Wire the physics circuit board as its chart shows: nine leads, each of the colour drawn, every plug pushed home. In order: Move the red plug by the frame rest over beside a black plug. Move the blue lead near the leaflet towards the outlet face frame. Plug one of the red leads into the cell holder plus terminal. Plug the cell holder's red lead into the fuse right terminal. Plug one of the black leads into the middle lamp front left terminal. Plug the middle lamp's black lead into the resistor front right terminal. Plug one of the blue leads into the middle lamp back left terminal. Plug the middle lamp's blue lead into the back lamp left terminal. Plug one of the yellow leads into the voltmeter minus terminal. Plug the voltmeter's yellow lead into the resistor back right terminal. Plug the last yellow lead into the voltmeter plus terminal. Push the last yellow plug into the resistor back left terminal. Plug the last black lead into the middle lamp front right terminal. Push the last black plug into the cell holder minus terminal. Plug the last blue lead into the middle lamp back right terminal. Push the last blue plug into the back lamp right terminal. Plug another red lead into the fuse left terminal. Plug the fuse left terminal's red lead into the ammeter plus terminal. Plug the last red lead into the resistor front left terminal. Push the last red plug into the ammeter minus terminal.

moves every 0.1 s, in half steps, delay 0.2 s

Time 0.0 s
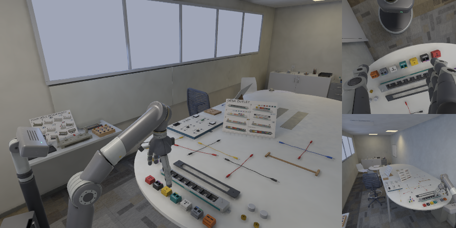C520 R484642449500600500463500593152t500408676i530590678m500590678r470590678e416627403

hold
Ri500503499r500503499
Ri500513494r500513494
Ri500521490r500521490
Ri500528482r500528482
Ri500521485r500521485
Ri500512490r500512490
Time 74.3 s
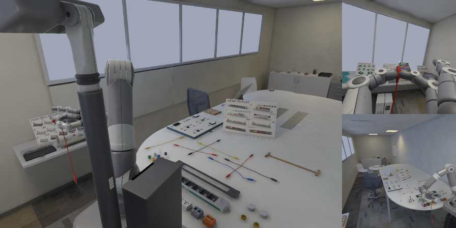C520 R361589474414484452453491588004t500483659i530595676m500511661r470594677e449530443

B505500498
B505500497
B505500497
B506500497
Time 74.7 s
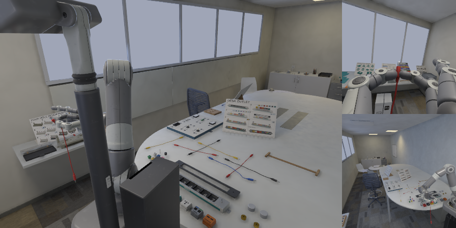C520 R360589476413484453454491588004t500483659i530595676m500511661r470594677e448530444

B506500498
B505500498
B505500497
B505500497
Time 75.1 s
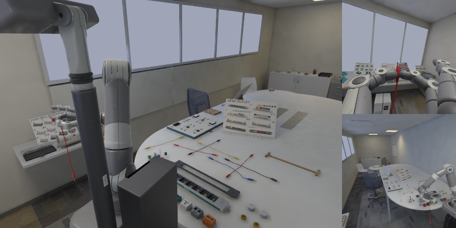C520 R359589478413484454455491589004t500483659i530595676m500511661r470594677e446530446

B505500498
B505500498
B505500498
B504500498
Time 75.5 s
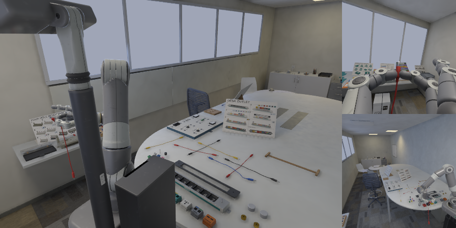C520 R357589480412484454455491589004t500483659i530595676m500511661r470594677e444530447

B504500498
B504500498
B504500498
B503500498
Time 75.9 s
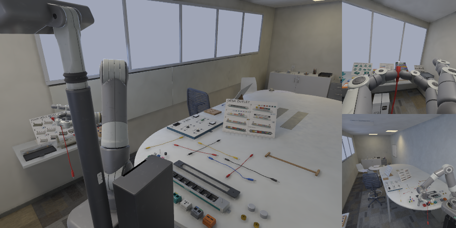C520 R356589482412484455456491589004t500483659i530595676m500511661r470594677e443530448

Rm500489494 B503500498
B503500499
B503500499
B502500499
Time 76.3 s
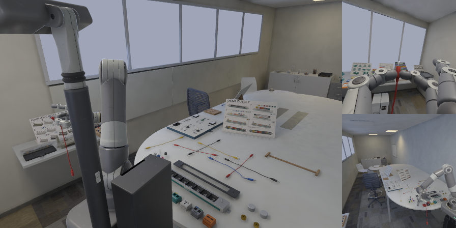C520 R356589484412484455456491590004t500483659i530595676m500511661r470594677e442530449

B502500499
hold
B501500499
hold
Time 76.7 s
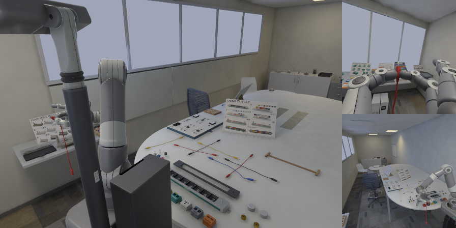C520 R355589485412484456457491590004t500484659i530595676m500511661r470594677e441530450

B501500500
B502500500
B508500496
B521500489
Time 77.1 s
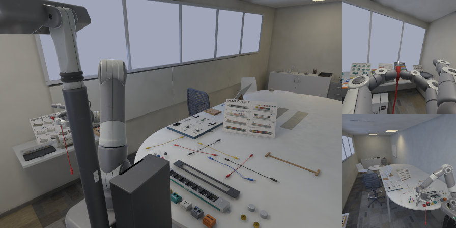C520 R355589485412484456457491590004t500484659i530595676m500511661r470594677e441530450

B536499483
Rt500509494m500487493 B547499477
R495502506t500511493m500485491 B554499475
Rt500508494i500499500m500489493r500499500 B556498474
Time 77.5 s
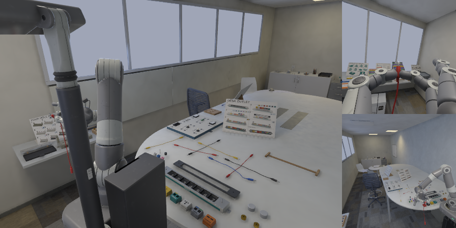C520 R351589493410484459460491591004t500484659i530595676m500511661r470594677e435530456

Rt500508495 B554498474
Rm500488493 B547499479
Rr500501499 B536499484
R503498494 B522500489
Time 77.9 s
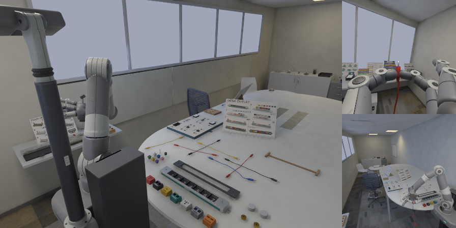C520 R338589517407484466467491594004t500484658i530594677m500511661r470593677e420530472

hold
hold
B501500499
B503500498
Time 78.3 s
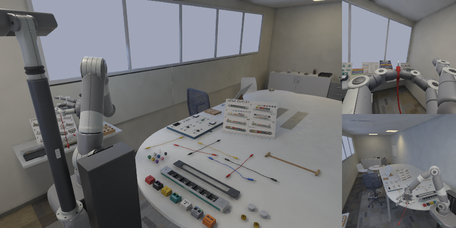C520 R333589527406484469470491595004t500484658i530594676m500511661r470594676e413530479

B504500498
B504500497
B505500497
B506500497
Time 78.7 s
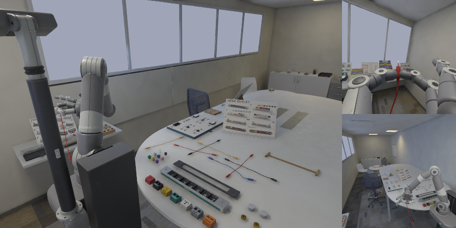C520 R332589528406484470471491595004t500484658i530594676m500511661r470594676e413530480

B507500496
B508500496
B509500496
R500500500 B509500496
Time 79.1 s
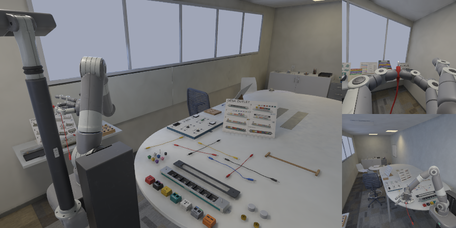C520 R332589530406484471472491595004t500484658i530594676m500511661r470594676e411530482

B509500495
B510500495
B510500495
B510500495
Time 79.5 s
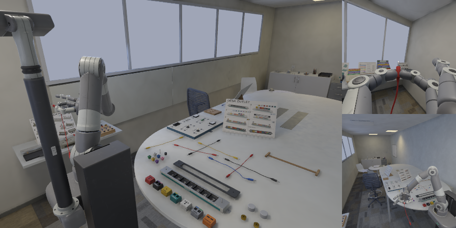C520 R330589534405484472473491596004t500484658i530594676m500511661r470594676e409530485

B511500495
B511500495
B510500495
B510500495
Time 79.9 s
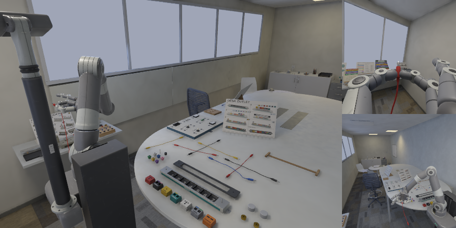C520 R328589539405484473474491596004t500484658i530594676m500511661r470594676e407530488

B510500495
B509500496
B509500496
B508500496
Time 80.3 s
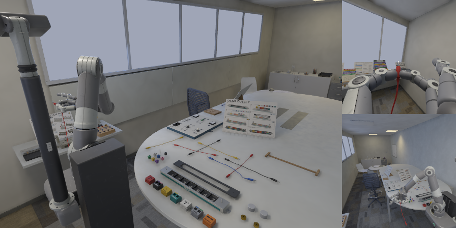C520 R327589543405484475476491597004t500484658i530594676m500511661r470594676e404530492

B507500496
B507500497
B506500497
B505500497
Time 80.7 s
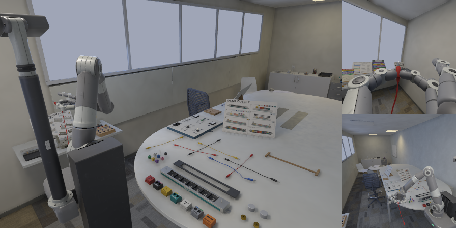C520 R325589547404484476477491597004t500484658i530594676m500511661r470594676e402530494

B504500498
B503500499
B502500499
hold
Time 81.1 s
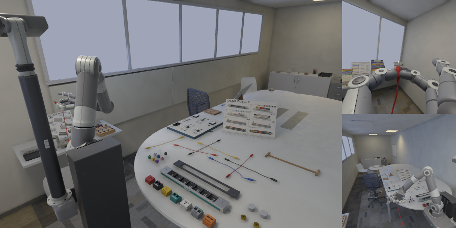C520 R325589549404484477478491597004t500484658i530594676m500511661r470594676e401530496

hold
B501500500
hold
hold
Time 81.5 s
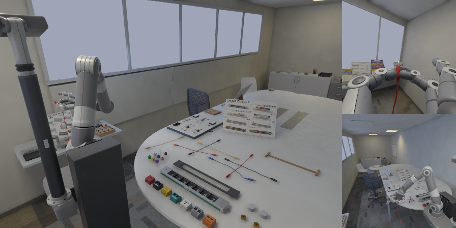C520 R324589550404484477478491597004t500484658i530594676m500511661r470594676e401530497

B501500499
B502500499
B502500499
B503500499
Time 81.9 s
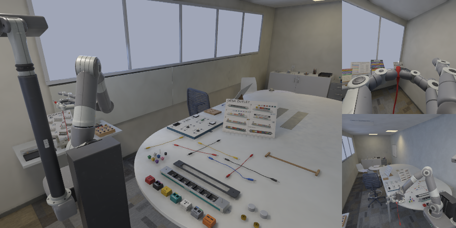C520 R324589550404484477478491597004t500484658i530594676m500511661r470594676e400530497

B503500498
B503500498
B503500498
B504500498
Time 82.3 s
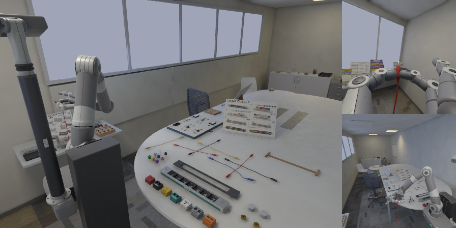C520 R324589551404484477479491597004t500484658i530594676m500511661r470594676e400530498

B504500498
B504500498
B504500498
B504500498
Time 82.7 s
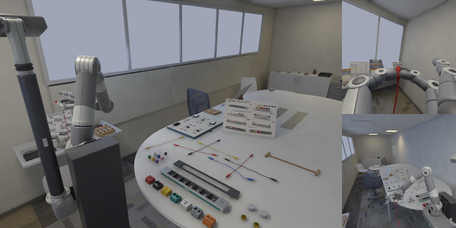C520 R323589553404484478479491597004t500484658i530594676m500511661r470594676e399530499

B505500498
Rt500507496m500487492 B505500498
B505500498
B505500497
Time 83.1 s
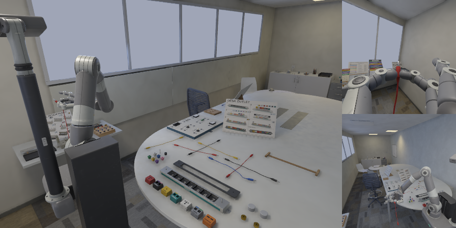C520 R323589555404484478480491598004t500484658i530594676m500511661r470594676e398530500

B505500497
B505500497
B506500498
B506500498
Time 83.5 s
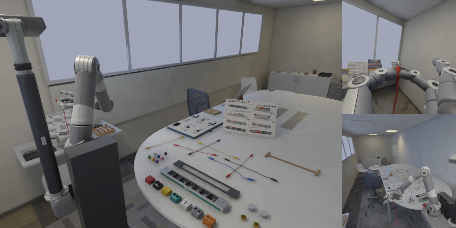C520 R322589557403484479480491598004t500484658i530594676m500511661r470594676e397530502

B505500497
B505500497
B505500498
B505500498
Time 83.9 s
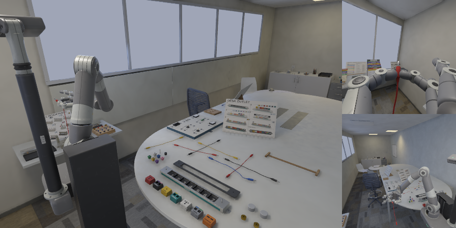C520 R321589560403484480481491598004t500484658i530594676m500511661r470594676e396530504

B505500497
B505500497
B505500498
B505500498
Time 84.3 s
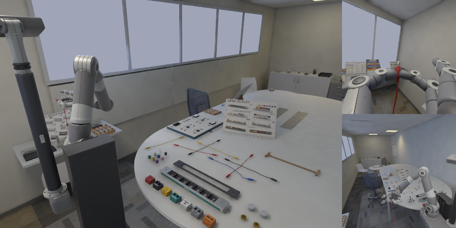C520 R320589562403484481482491598004t500484658i530594676m500511661r470594676e395530506

B504500498
B504500498
B504500498
B504500498
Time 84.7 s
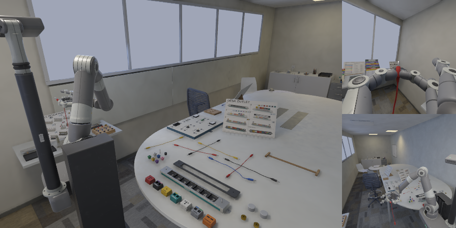C520 R320589564403484481483491598004t500484658i530594676m500511661r470594676e394530507

B503500498
B503500499
B503500499
B503500499
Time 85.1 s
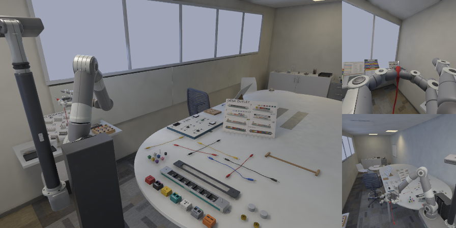C520 R319589566403484482483491598004t500484658i530594676m500511661r470594676e393530509

hold
B502500499
hold
hold
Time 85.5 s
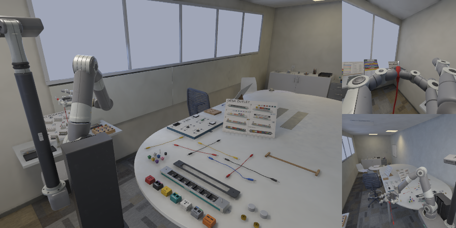C520 R319589567403484482484491598004t500484658i530594676m500511661r470594676e392530510

hold
B501500500
B504500498
B513500494
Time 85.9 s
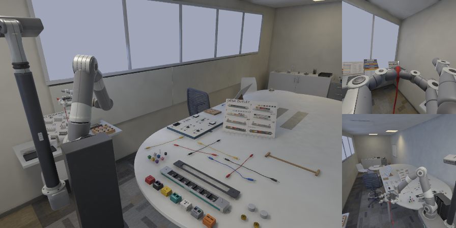C520 R319589568403484482484491598004t500484658i530594676m500511661r470594676e392530510

B526499487
B539499481
B549499478
B555499474
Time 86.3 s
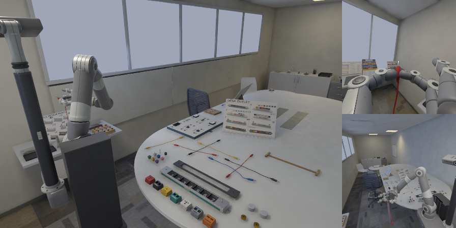C520 R318589573402484485486491599004t500484658i530594676m500511661r470594676e389530515

R500500502 B557498472
B554498474
B547499479
B536499485
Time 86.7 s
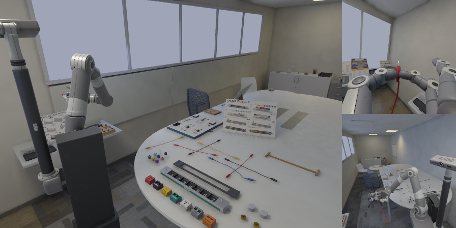C520 R312589599402484493494491599004t500484658i530594676m500511661r470594676e379530534

B522499489
B509500496
B504500495
Rm500487491 B506500485
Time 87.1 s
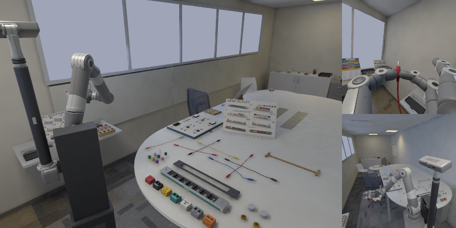C520 R309589617401484498499491600004t500484658i530594676m500511661r470594676e373530548

B511499474
B516499465
R502500502 B520499458
B523499451
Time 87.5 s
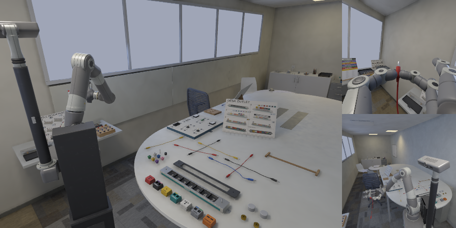C520 R313589621401484502504491600004t500484659i530594676m500511661r470594676e374530550

B527498444
B530498437
R502502504 B532498433
B534497429
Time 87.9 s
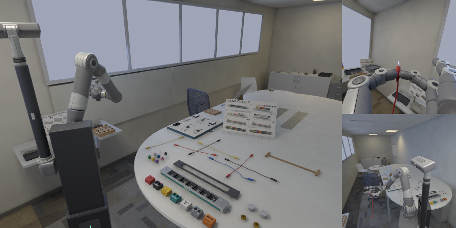C520 R328589636403484517519491598004t500484659i530594676m500511661r470594676e376530557

B535497425
R502500500 B536497424
B537497424
B536497424
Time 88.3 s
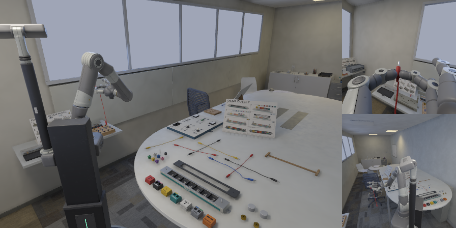C520 R352589656409484539540491591004t500484659i530594676m500511661r470594676e382530568

B535497426
B533497429
B531497434
B529498439
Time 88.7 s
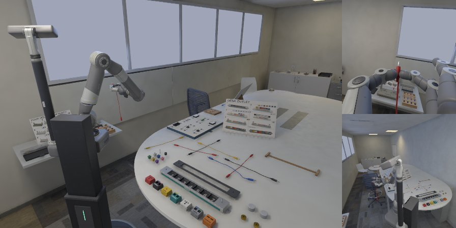C520 R379589668419484557559491580004t500484659i530594676m500511661r470594676e390530577

B526498446
B523498453
B519499461
B514499470
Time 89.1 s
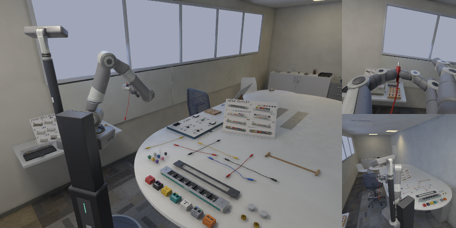C520 R409589675434484574575491565004t500484659i530594676m500511661r470594676e398530583

R496498500 B510499478
B506499487
hold
R498500500
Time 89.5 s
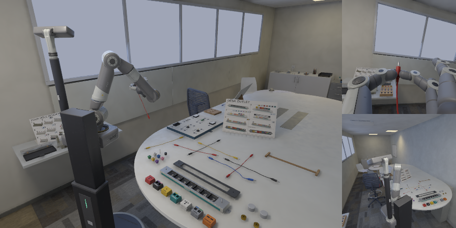C520 R422589676441484579581491558004t500484659i530594676m500511661r470594676e403530585

hold
hold
hold
hold
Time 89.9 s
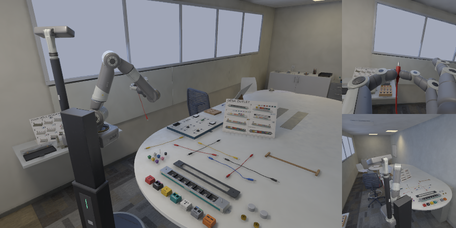C520 R423589676442484580582491557004t500484659i530594676m500511661r470594676e403530586

hold
B500500500
B502500497
B505500490
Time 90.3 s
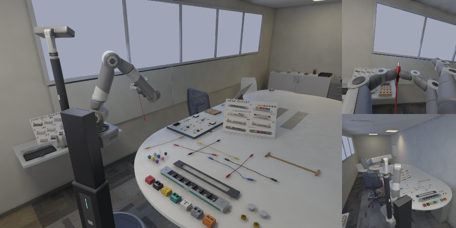C520 R424589676443484580582491557004t500484659i530594676m500511661r470594676e403530585

B510500482
B515500474
B519500467
R502500500 B523499459
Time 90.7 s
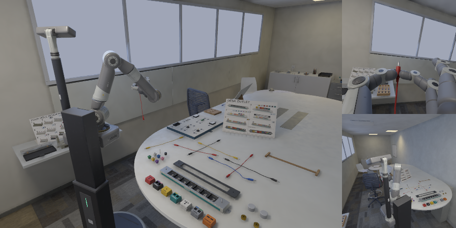C520 R427589676445484582583491555004t500483659i530594676m500511661r470594676e405530586

B527499451
B531499446
B534499439
B536498433
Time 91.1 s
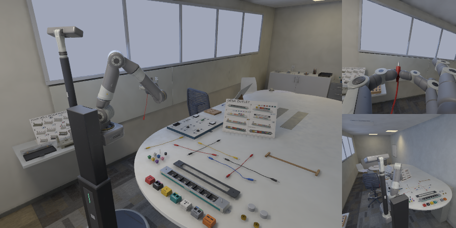C520 R448589674458484589591491541004t500483659i530594676m500511661r470594676e412530589

R502500498 B538498428
B539498426
B540497423
B540497421
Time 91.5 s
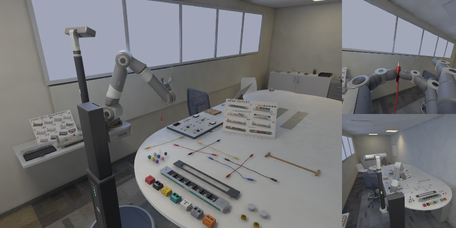C520 R474589669474484595597491524004t500483659i530594676m500511661r470594676e424530592

B540497423
R500500498 B540497424
B538497427
B536498431
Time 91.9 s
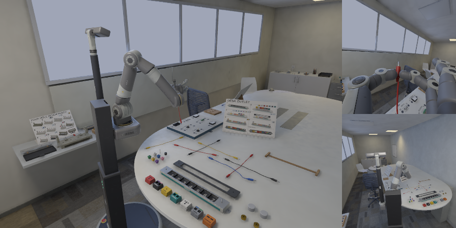C520 R508589652501484599600491497004t500483659i530594676m500511661r470594676e438530592

B534498436
B531498440
B527498447
B523499455
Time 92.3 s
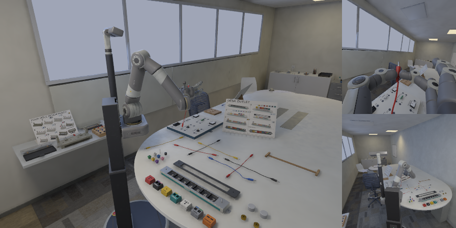C520 R533589632523484596597491476004t500483659i530594676m500511661r470594676e451531588

R498498502 B519499464
B515499470
B511499478
B506499487
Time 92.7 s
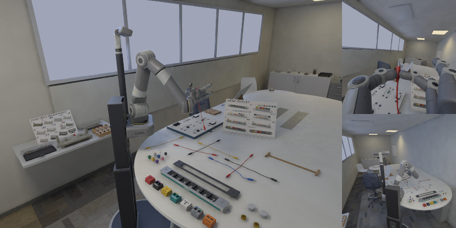C520 R546589616536484592592491462004t500483659i530594676m500511661r470594676e458530585

R498500502
hold
hold
hold
